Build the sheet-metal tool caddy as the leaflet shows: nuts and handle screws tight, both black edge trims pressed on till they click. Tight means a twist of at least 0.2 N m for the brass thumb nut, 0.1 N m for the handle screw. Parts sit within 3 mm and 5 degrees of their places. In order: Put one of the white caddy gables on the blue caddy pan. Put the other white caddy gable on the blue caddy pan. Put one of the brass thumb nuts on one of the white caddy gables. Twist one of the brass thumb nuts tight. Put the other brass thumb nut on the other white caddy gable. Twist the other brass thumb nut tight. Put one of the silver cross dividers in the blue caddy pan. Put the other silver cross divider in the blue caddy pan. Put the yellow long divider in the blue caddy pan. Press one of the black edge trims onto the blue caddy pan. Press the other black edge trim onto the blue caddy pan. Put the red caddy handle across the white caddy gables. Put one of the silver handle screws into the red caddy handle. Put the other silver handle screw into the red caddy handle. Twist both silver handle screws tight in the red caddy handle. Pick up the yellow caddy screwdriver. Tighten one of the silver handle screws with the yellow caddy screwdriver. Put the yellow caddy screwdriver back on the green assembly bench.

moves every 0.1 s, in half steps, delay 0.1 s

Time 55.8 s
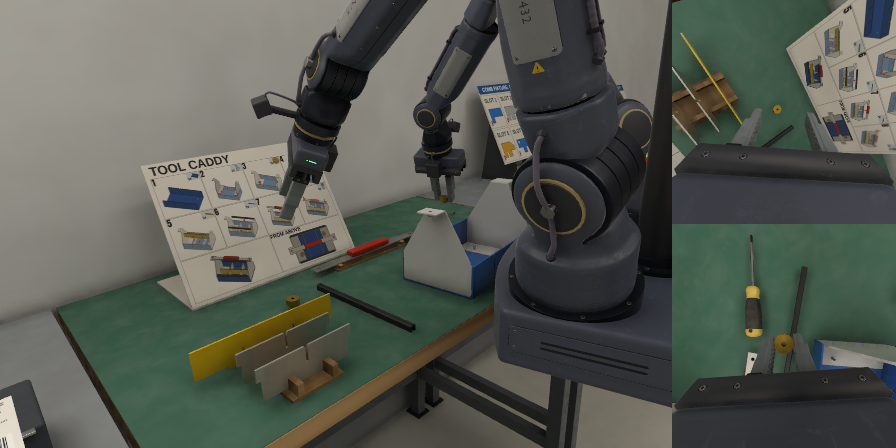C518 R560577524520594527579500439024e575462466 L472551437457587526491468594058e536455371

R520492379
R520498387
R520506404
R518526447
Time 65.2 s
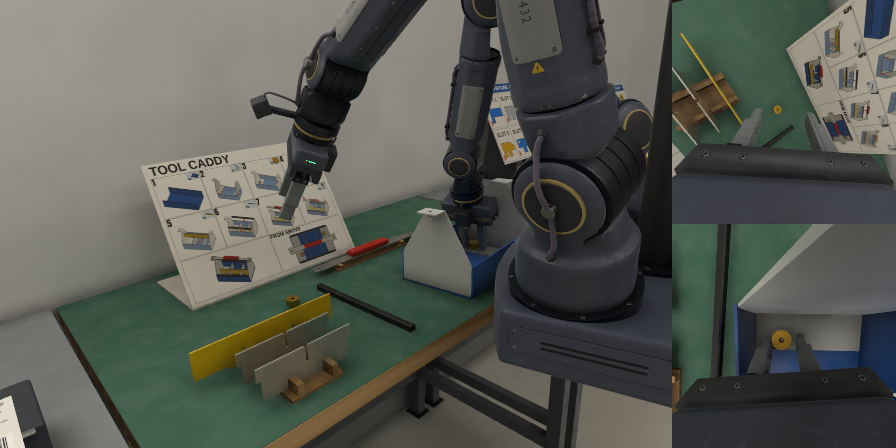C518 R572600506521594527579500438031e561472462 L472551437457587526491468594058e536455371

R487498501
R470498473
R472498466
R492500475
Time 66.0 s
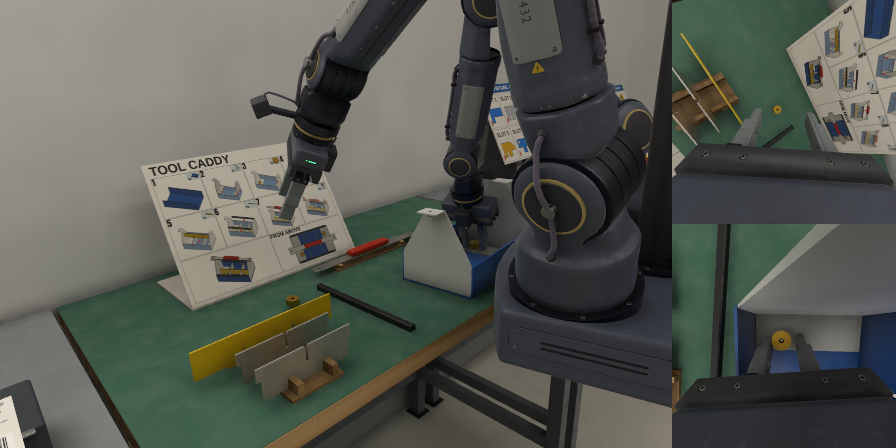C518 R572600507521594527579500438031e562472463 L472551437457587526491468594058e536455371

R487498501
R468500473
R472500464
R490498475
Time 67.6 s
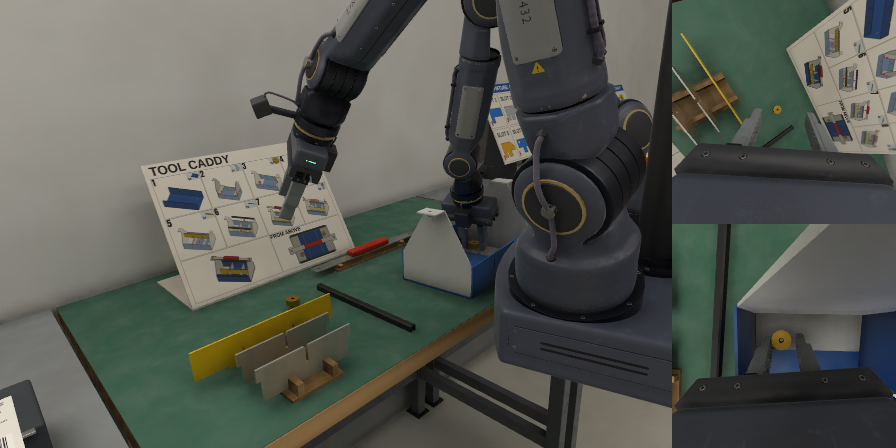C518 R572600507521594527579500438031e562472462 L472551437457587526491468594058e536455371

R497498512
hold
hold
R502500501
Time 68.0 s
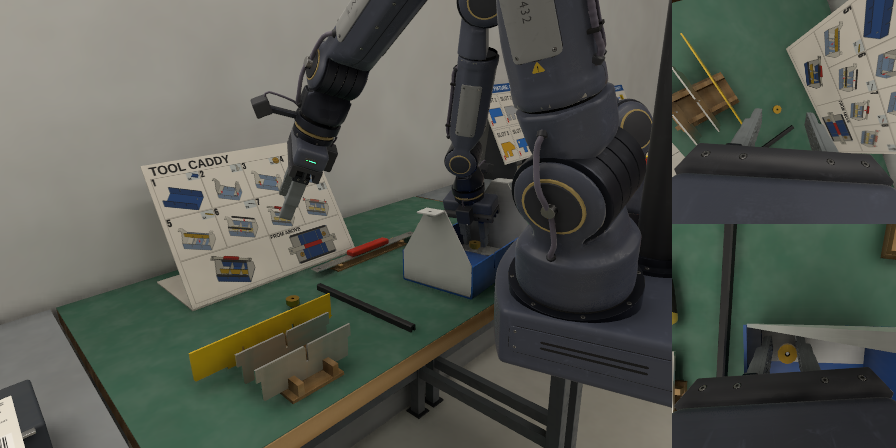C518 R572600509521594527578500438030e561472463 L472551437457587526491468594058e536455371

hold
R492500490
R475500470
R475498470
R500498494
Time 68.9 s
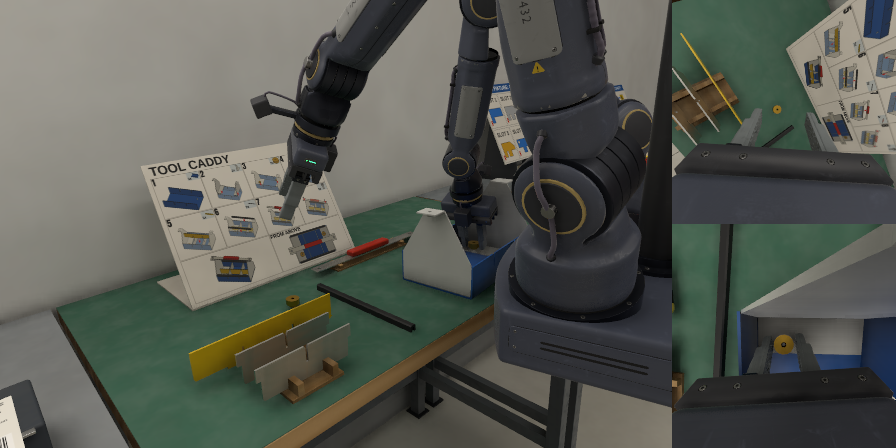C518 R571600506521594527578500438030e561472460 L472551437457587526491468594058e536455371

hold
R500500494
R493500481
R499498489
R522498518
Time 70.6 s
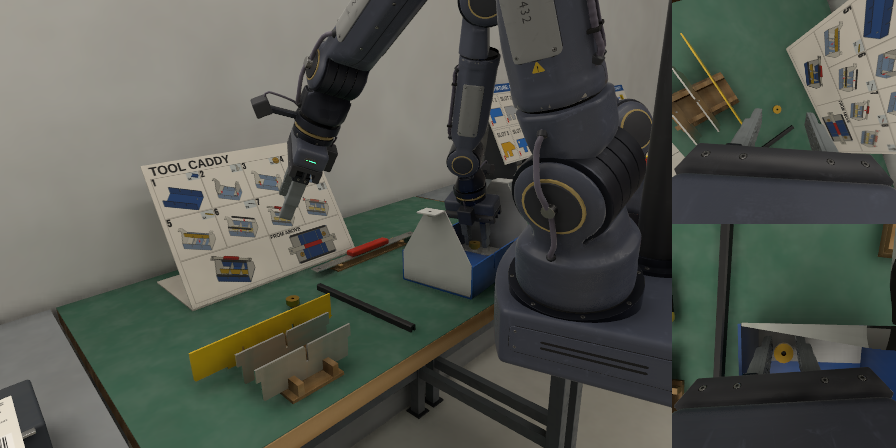C518 R572600509521594527578500438030e561472463 L472551437457587526491468594058e536455371

R470498465
R490500475
R517500498
R537500524
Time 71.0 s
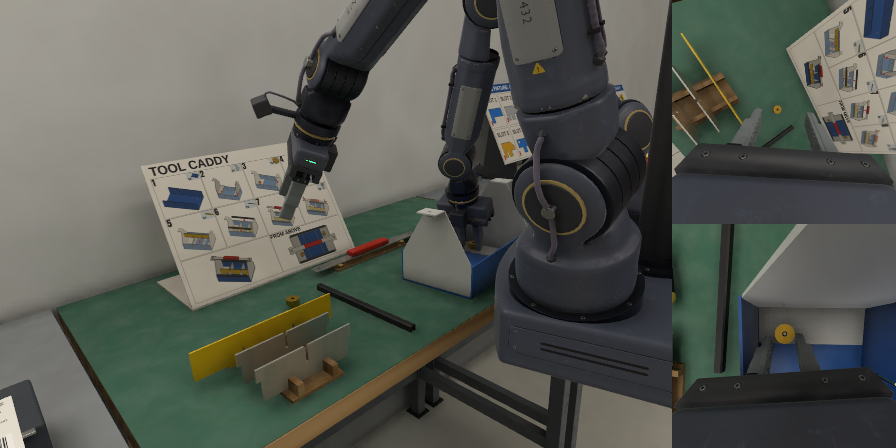C518 R568600503521594527579500438030e562473458 L472551437457587526491468594058e536455371

R532498535
R512498526
R487500501
R468500473
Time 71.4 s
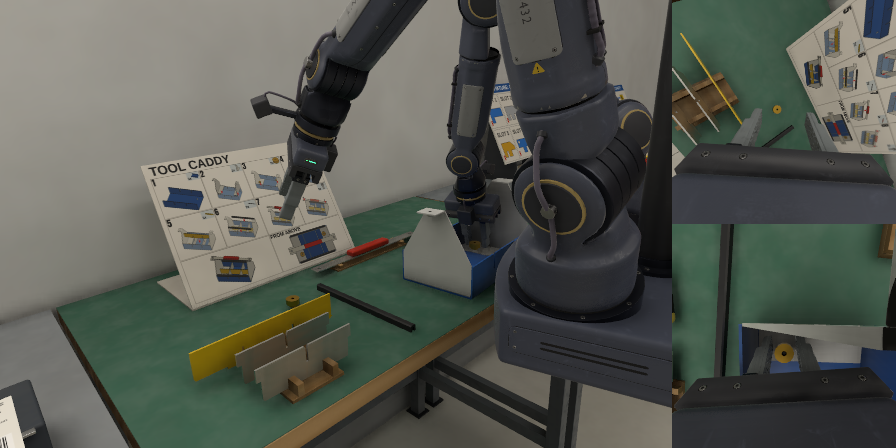C518 R572600508521594527578500438030e561472462 L472551437457587526491468594058e536455371

R470500465
R490500475
R517500498
R534498526
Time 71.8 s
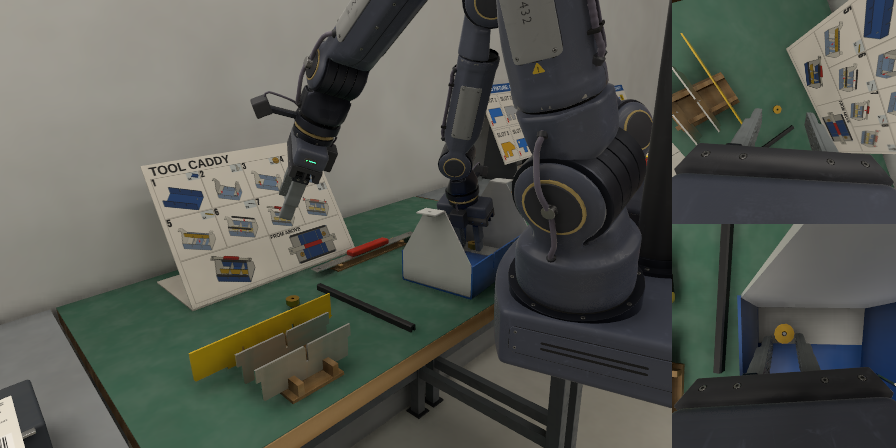C518 R568600503522594527579500438030e562473458 L472551437457587526491468594058e536455371

R532498535
R512500524
R487500501
R469498475
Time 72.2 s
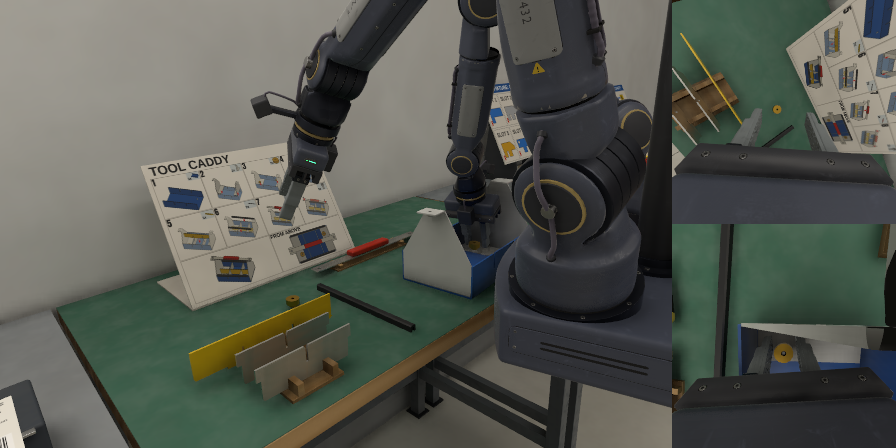C518 R572600508521594527578500438030e562472463 L472551437457587526491468594058e536455371

R472498466
R490500475
R517500498
R536500526
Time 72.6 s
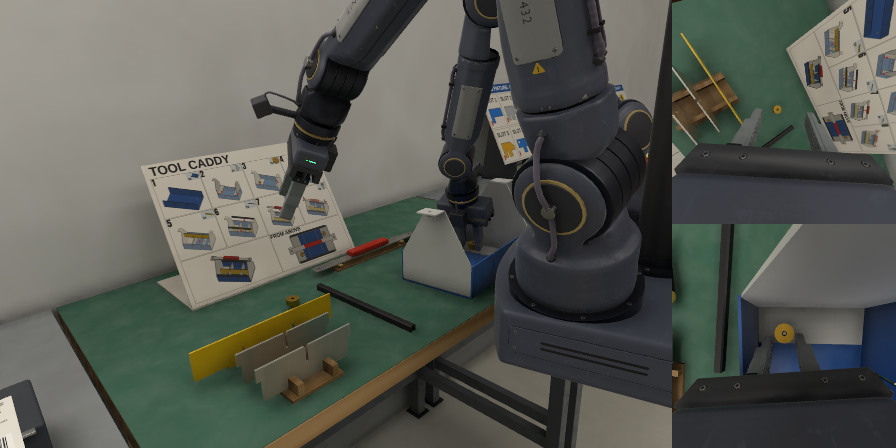C518 R568600503521594527579500438030e562472458 L472551437457587526491468594058e536455371

R532500534
R514500524
R487498503
R467498475e495506464
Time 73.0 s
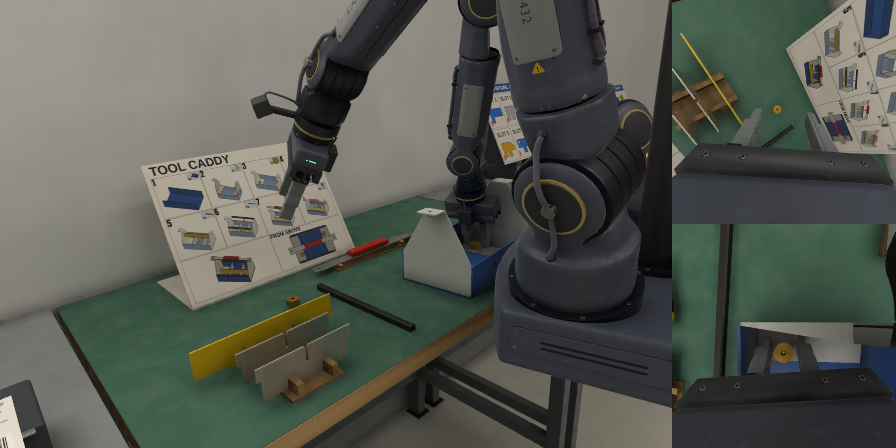C518 R572600508521594527578500438030e562472463 L472551437457587526491468594058e536455371

R472500464e497506456
R493500473e503502474
R519500499e503498503
R536498528e499496533
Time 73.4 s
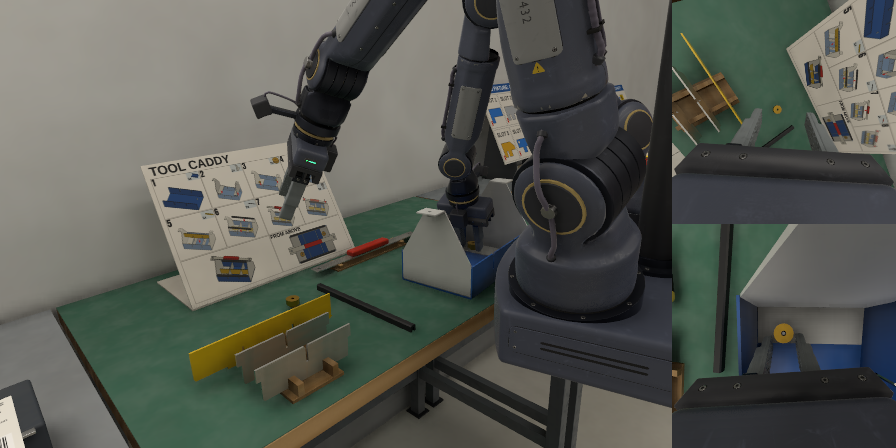C518 R568600503521594527579500438030e562473457 L472551437457587526491468594058e536455371

R532500535
R512500524
R487498501
R469498475
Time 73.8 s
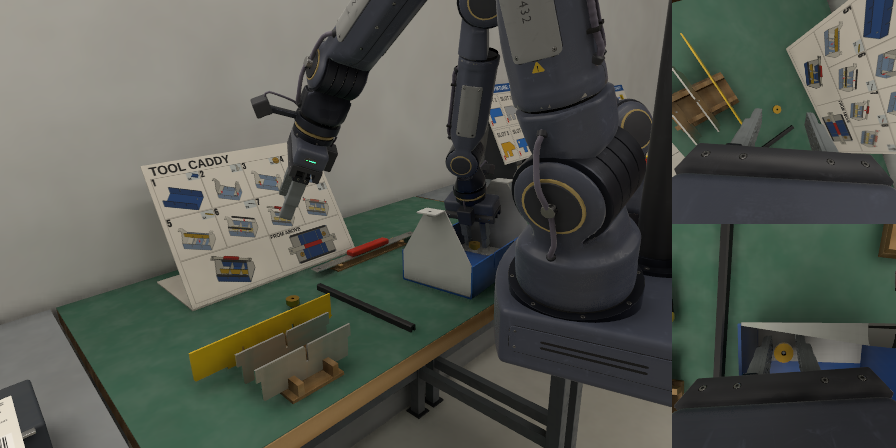C518 R572600508521594527578500438030e561472462 L472551437457587526491468594058e536455371

R472500466
R490500475
R515500498
R534498526
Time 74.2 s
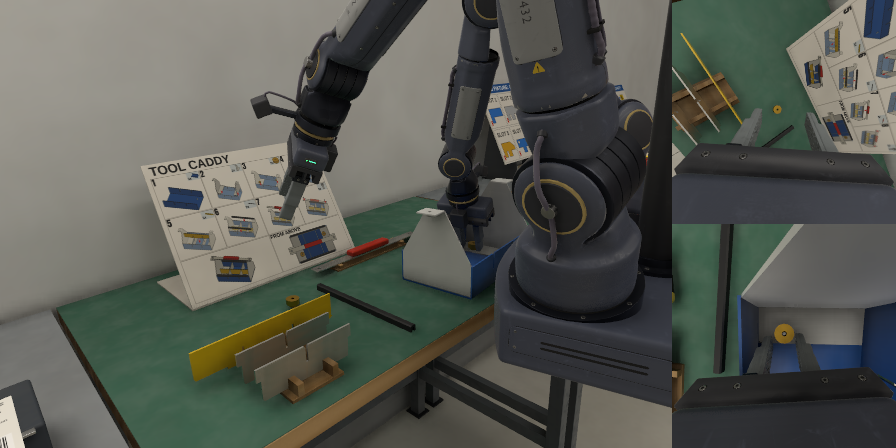C518 R568600503522594527579500438030e561473457 L472551437457587526491468594058e536455371

R532498535
R512500524
R487500501
R468498473
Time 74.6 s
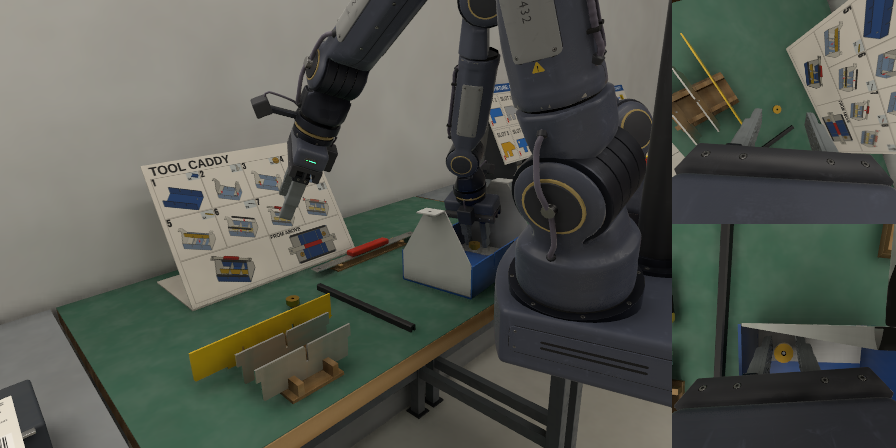C518 R572600509521594527578500438030e561472462 L472551437457587526491468594058e536455371

R470498465
R492500475
R517500498
R534500526
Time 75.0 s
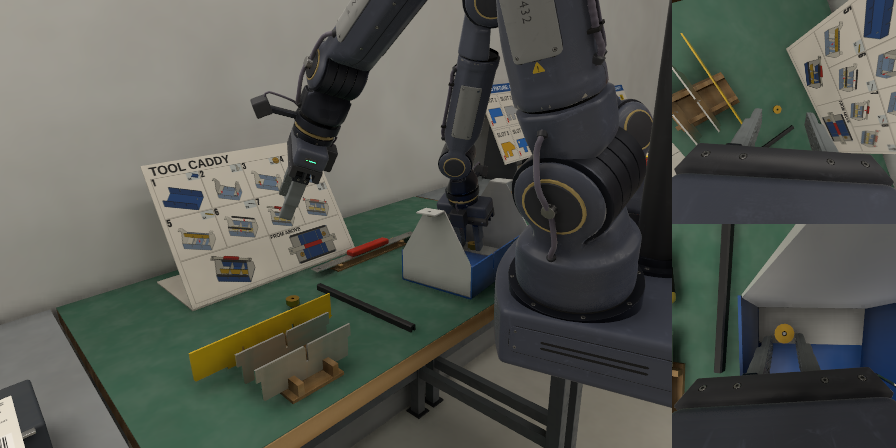C518 R568600503522594527579500438030e562472458 L472551437457587526491468594058e536455371

R532500534
R512500524
R487498503
R469498475
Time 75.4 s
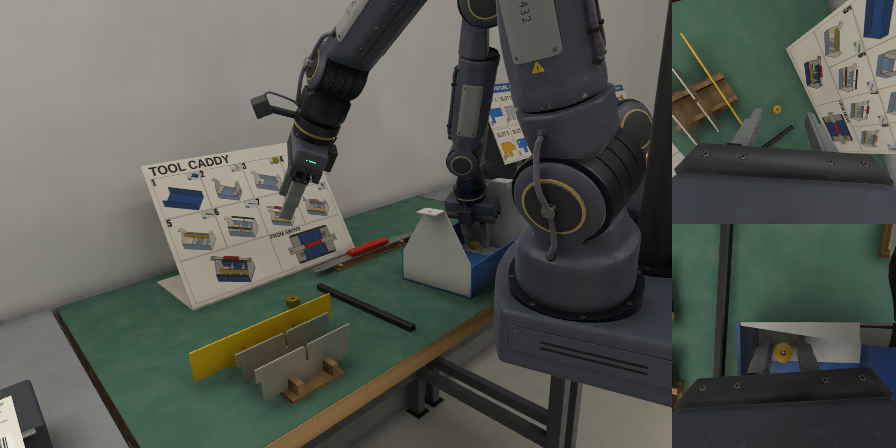C518 R572600508521594527578500438030e561472463 L472551437457587526491468594058e536455371

R474500464
R493500473
R517498498
R534498526
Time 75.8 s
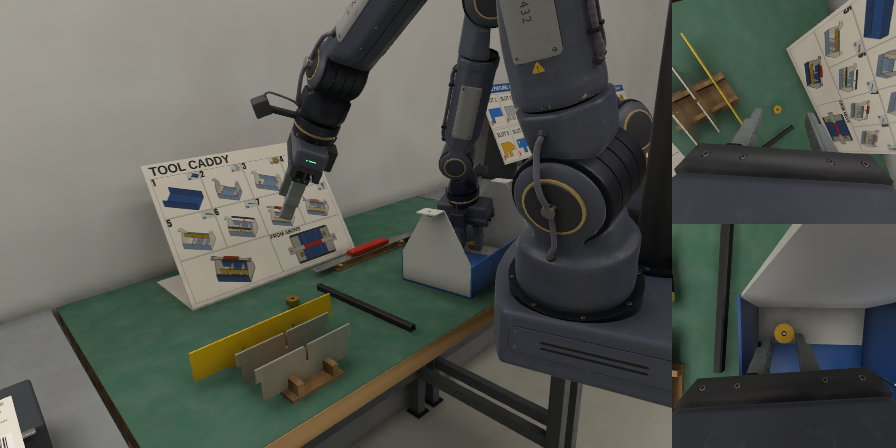C518 R569600503521594527579500438030e562472458 L472551437457587526491468594058e536455371

R532500535
R512500526
R485500500
R468498473e496508462
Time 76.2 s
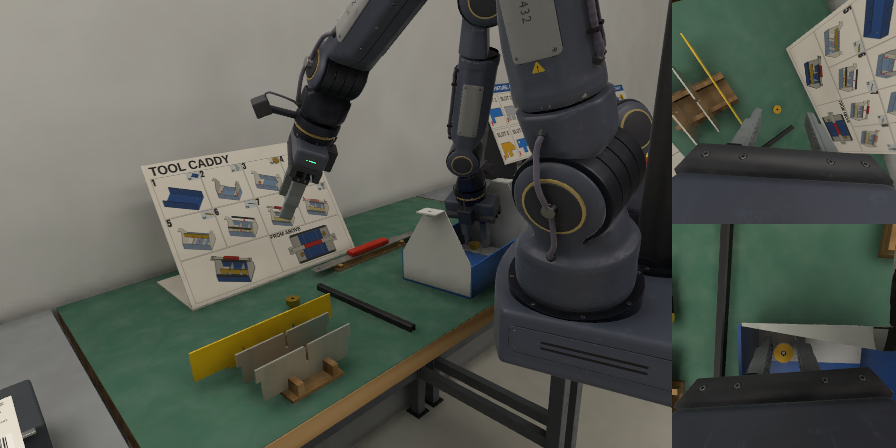C518 R572600509521594527578500438030e562472463 L472551437457587526491468594058e536455371

R468498466
R482500481
hold
hold
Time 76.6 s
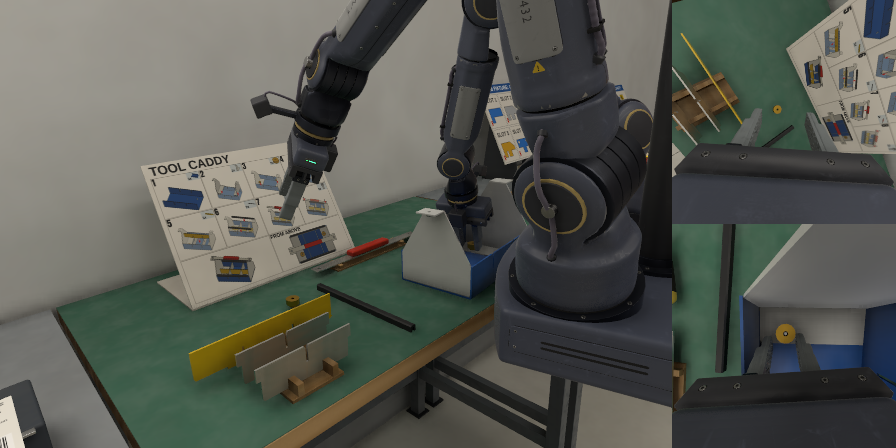C518 R567600504522594527579500438030e561473457 L472551437457587526491468594058e536455371

hold
R514498508
R525498515
R520500511
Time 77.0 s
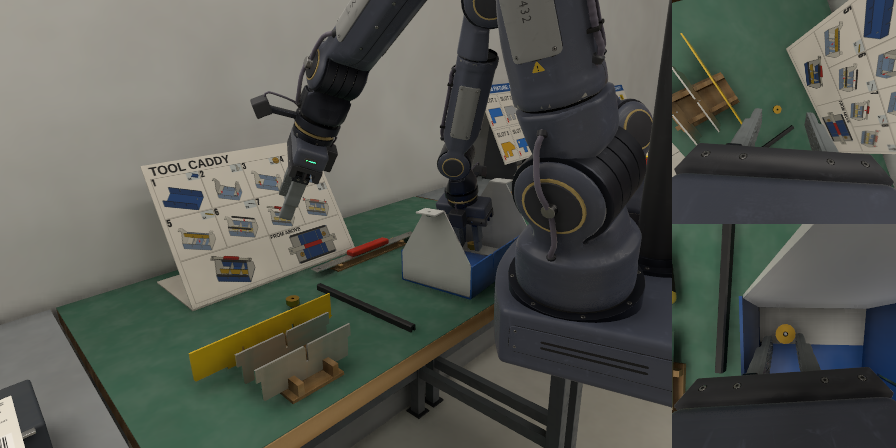C518 R569600505521594527578500438030e561472459 L472551437457587526491468594058e536455371

hold
hold
R500498500500474500500
R499500502500448500500
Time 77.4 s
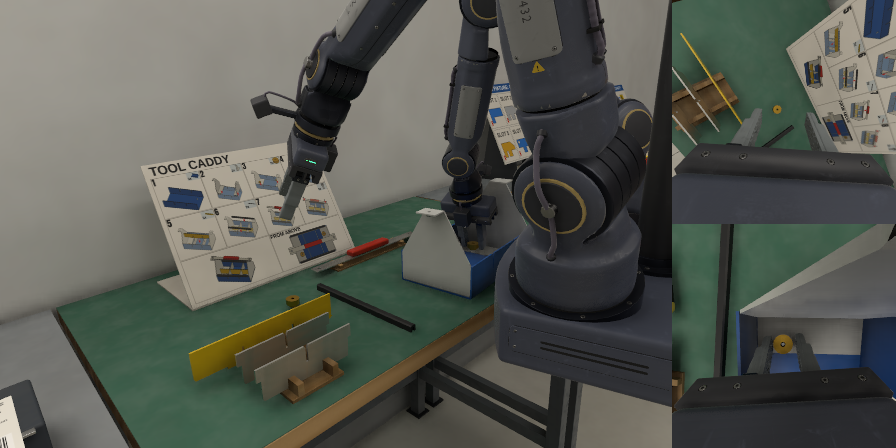C518 R570600506521594528580500440030e562472460 L472551437457587526491468594058e536455371

R499500502500440500500
R498498501499442502470
R500498500499464502500
R502500499
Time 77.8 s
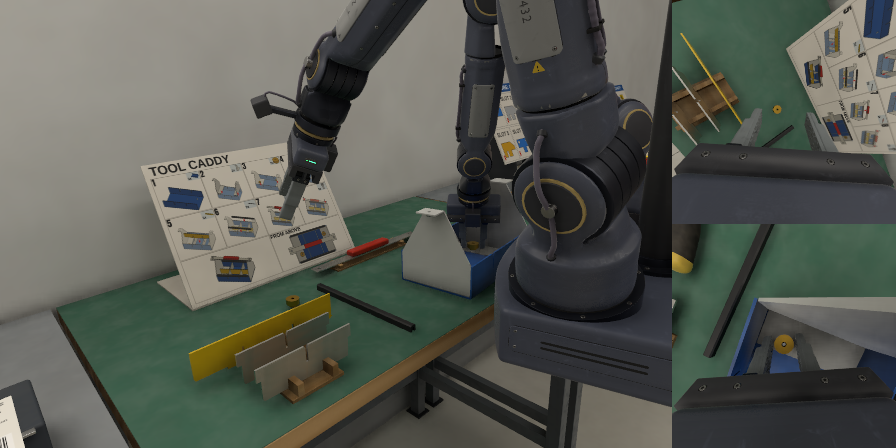C518 R570600506507594533598500478030e563471460 L472551437457587526491468594058e536455371

hold
hold
hold
R502500501500502500500
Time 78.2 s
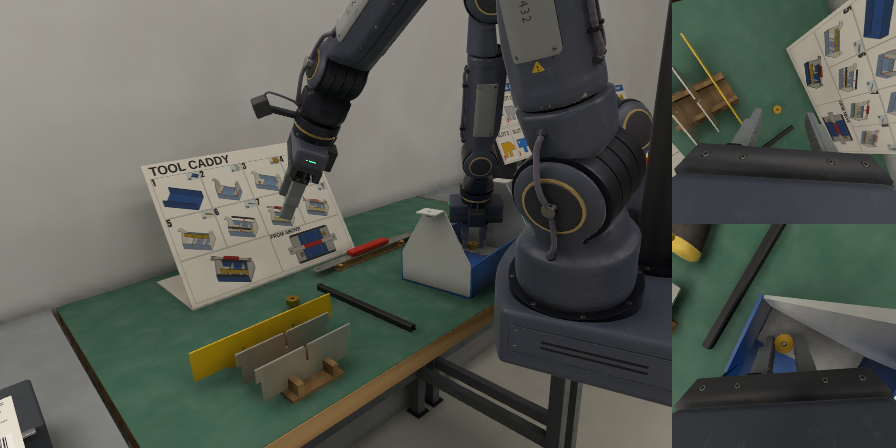C518 R570600506507594533598500480024e563471460 L472551437457587526491468594058e536455371

R502500501500514500500
R502500501500530500500
R504500501500536500500
R502500501500536500500
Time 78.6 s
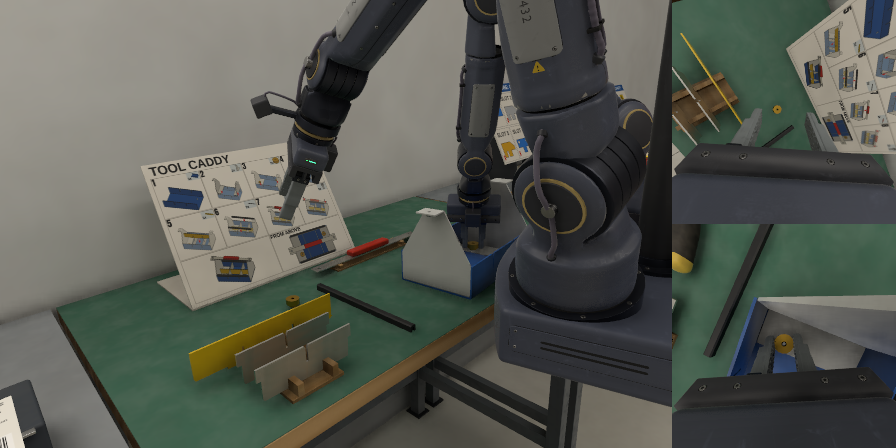C518 R570600506512594532593500464024e562471460 L472551437457587526491468594058e536455371

R502498501500536500500
R502498499500534500500
R502498501500522500500
hold
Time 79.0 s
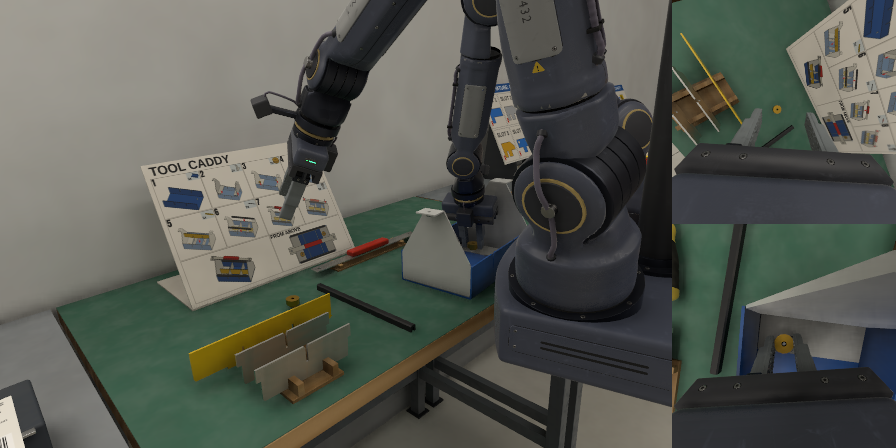C518 R570600506519594529584500445024e562472460 L472551437457587526491468594058e536455371

hold
R502498501500504500515
R502498501500504500507
hold
hold
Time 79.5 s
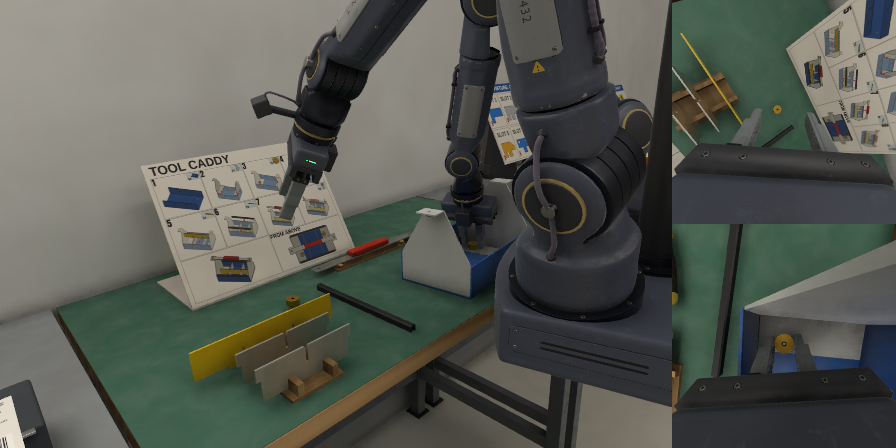C518 R570600506519594528583500444039e562472461 L472551437457587526491468594058e536455371

R502500499500500500500
hold
hold
hold
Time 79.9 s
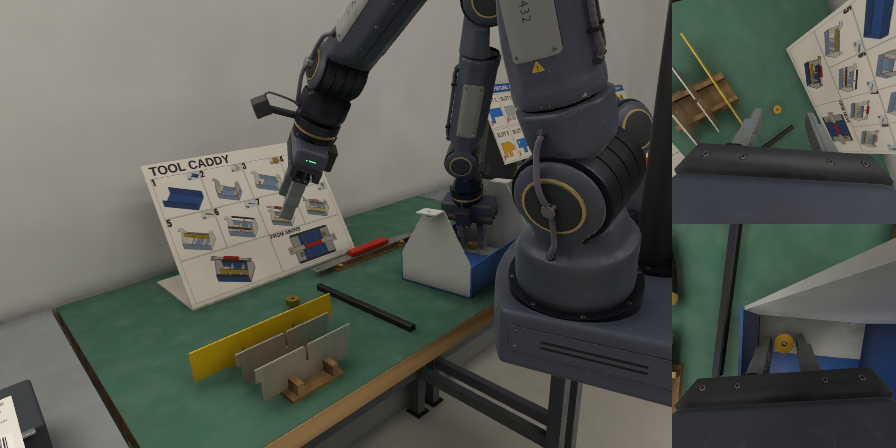C518 R570600506519594528583500444031e562472460 L472551437457587526491468594058e536455371

R498476493
R493448486e550466462
R488424476e576452448
R483408473502502501500e594448451
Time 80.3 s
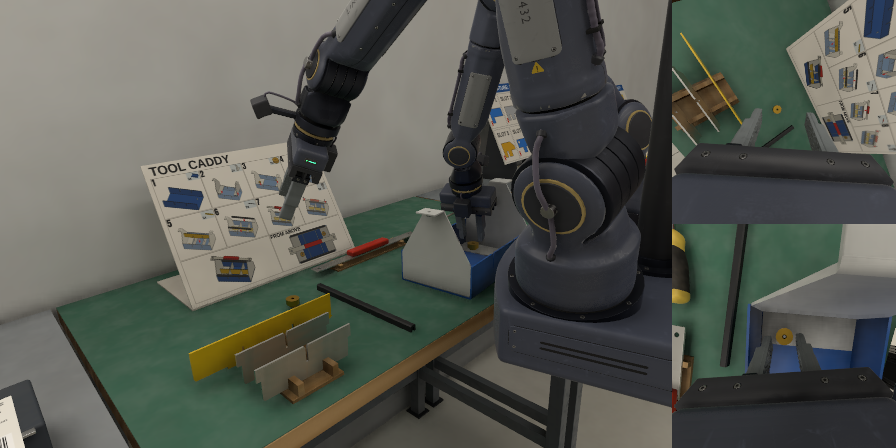C518 R568590503519594528583500444031e572465453 L472551437457587526491468594058e536455371

R480404480502512507500e596454457
R483416493505524512500
R485440510507540519500
R486466527510550525500
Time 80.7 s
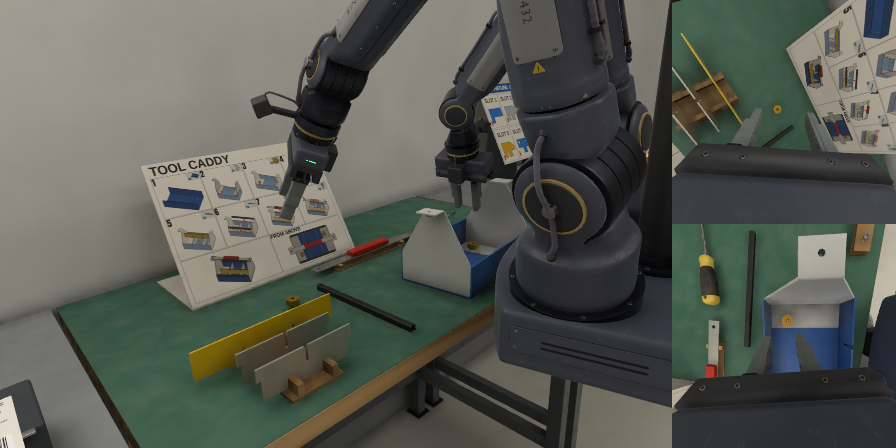C518 R564572501516595528571509430031e589458446 L472551437457587526491468594058e536455371

R488478536511554528500
R488480536511556528500
R491480535507556529500
R490480537506554531500e493504494
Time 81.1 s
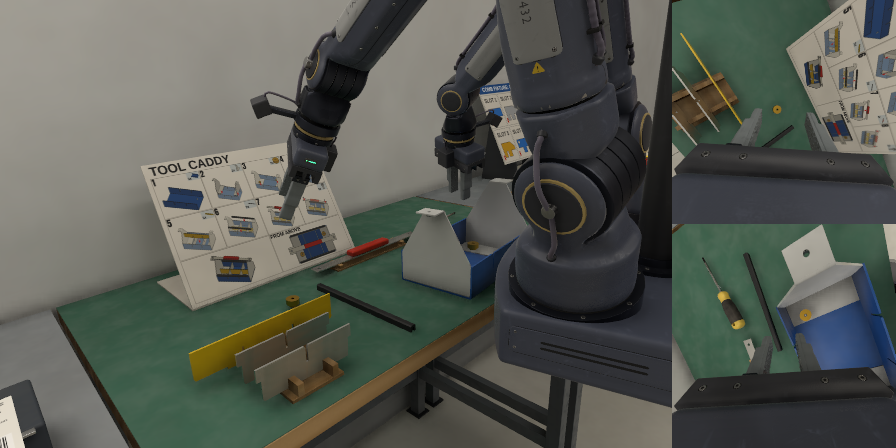C518 R561568509508595530532526409031e589458444 L472551437457587526491468594058e536455371

R490482537505554528500
R488482536505554528500
R488482536502554530500
R490482537502554532500
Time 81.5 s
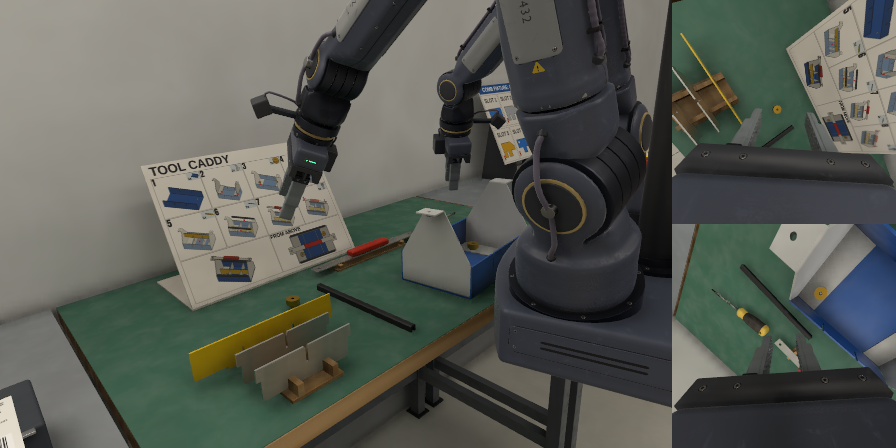C518 R558564517500595532487532406031e587459444 L472551437457587526491468594058e536455371

R490482537500554531500
R490482537500554531500
R488482536498554531500e484506506
R488482536496554530500e481506509
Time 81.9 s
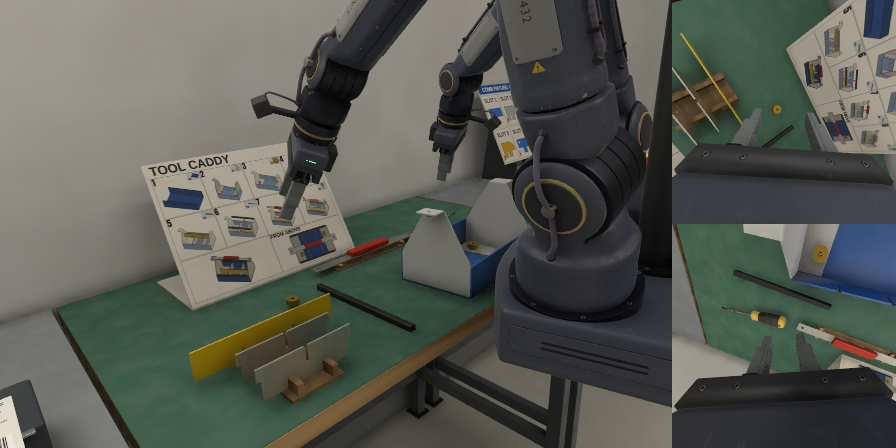C518 R555560525491594534443523421031e584460446 L472551437457587526491468594058e536455371

R490484537496552530500e484504514
R490484539496552532500e485502517
R490484539493554533500e487504519
R490484537492552531500
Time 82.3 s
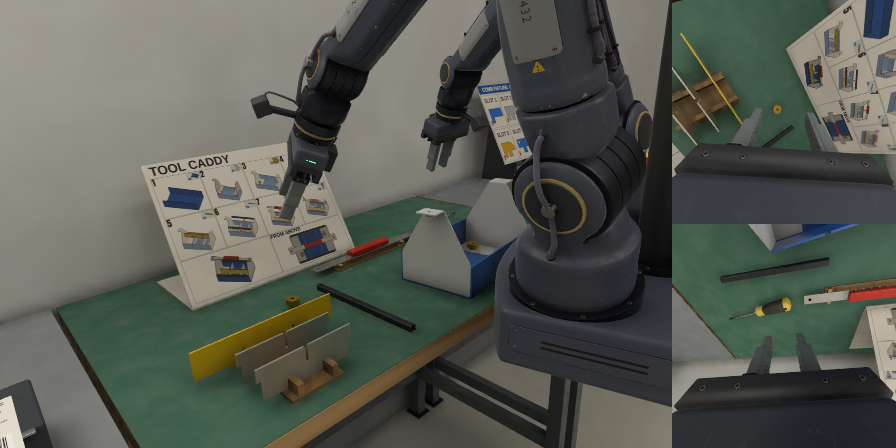C518 R553557534483592535413503451031e581460450 L472551437457587526491468594058e536455371

R488484536492550531500
R488484538489552532500
R490486539487552532500
R490486539487552534500
